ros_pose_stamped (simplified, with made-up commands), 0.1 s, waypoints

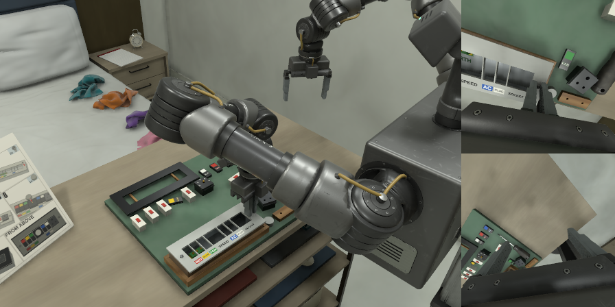R 511 -189 251, 0 0 -100, -62 -78 0, 110. L 406 165 76, 0 0 -100, 3 -100 0, 8. Base. Camera -124 779 848, 57 -58 -59, -71 -70 0
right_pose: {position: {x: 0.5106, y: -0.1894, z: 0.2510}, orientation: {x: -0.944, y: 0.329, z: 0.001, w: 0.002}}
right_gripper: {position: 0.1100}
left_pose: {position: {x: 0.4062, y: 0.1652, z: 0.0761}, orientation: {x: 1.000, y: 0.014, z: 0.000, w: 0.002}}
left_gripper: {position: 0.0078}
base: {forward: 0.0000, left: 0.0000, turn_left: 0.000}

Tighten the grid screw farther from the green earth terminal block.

right_pose: {position: {x: 0.5107, y: -0.1894, z: 0.2510}, orientation: {x: -0.945, y: 0.326, z: -0.001, w: 0.003}}
left_pose: {position: {x: 0.4058, y: 0.1655, z: 0.0769}, orientation: {x: 0.962, y: 0.274, z: 0.001, w: 0.001}}
left_gripper: {position: 0.0185}
base: {forward: 0.0007, left: 0.0000, turn_left: 0.000}
